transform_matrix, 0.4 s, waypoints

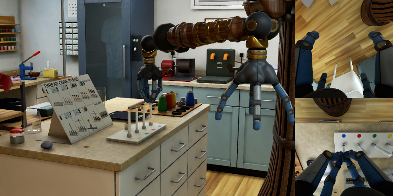R 609 17 1012, -3 2 -100, 84 54 -2, 7, tips 0 -12 179, 13 0 180, 0 14 179, -13 0 179. L 150 747 1098, 0 0 -100, 0 -100 0, 195, tips 0 110 179, 110 0 179, 0 -110 179, -110 0 179. Base. Camera 248 2052 1376, 18 -97 -17, -98 -18 0
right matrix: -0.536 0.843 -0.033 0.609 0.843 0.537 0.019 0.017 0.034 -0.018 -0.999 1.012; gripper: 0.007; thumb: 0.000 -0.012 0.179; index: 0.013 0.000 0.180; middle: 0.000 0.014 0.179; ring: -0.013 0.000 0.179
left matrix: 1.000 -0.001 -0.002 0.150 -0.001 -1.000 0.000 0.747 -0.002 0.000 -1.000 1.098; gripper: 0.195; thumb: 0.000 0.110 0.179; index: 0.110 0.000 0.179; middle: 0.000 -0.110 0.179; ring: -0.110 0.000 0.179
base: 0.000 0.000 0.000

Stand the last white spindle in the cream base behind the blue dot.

right matrix: -0.537 0.844 -0.004 0.608 0.842 0.536 0.055 0.015 0.048 0.026 -0.998 1.002; gripper: 0.000; thumb: 0.000 -0.004 0.174; index: -0.001 0.002 0.172; middle: 0.000 0.001 0.172; ring: 0.001 0.000 0.172
left matrix: 1.000 -0.001 -0.002 0.150 -0.001 -1.000 0.001 0.747 -0.002 -0.001 -1.000 1.098
